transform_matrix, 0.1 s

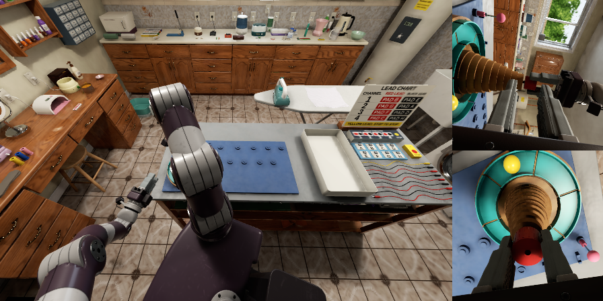R 349 -467 223, -1 0 -100, 99 16 -1, 35. L 407 -280 194, 6 -100 0, 0 0 100, 28. Base. Head -69 52. Camera -32 -70 851, 22 -57 -79, -93 -36 0
right matrix: -0.163 0.987 -0.006 0.349 0.987 0.164 0.002 -0.467 0.003 -0.006 -1.000 0.223; gripper: 0.035
left matrix: 0.998 0.003 0.065 0.407 0.065 0.002 -0.998 -0.280 -0.003 1.000 0.002 0.194; gripper: 0.028
base: 0.000 0.000 0.000
head: -1.207 0.908

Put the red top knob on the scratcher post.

right matrix: 0.294 0.956 -0.004 0.350 0.956 -0.294 -0.003 -0.469 -0.004 -0.003 -1.000 0.219; gripper: 0.030
left matrix: 0.998 0.003 0.065 0.407 0.065 0.001 -0.998 -0.281 -0.003 1.000 0.001 0.194
head: -1.205 0.908
